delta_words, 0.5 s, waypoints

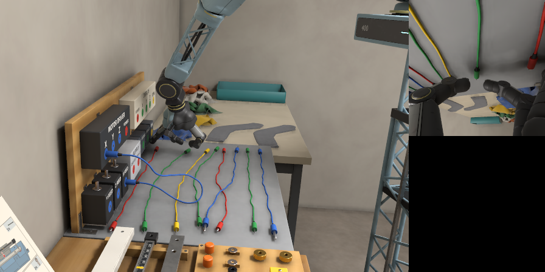R -46 493 1459, 18 88 43, -90 -3 44, 23, tips 0 -24 158, 30 124 157, 0 22 160, -30 124 157. Base. Camera 529, 1 30 95, 100 -4 0

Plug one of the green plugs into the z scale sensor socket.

R down 33 away 8 cw 11 close 1t500500500i500500500m500501500 B500500500
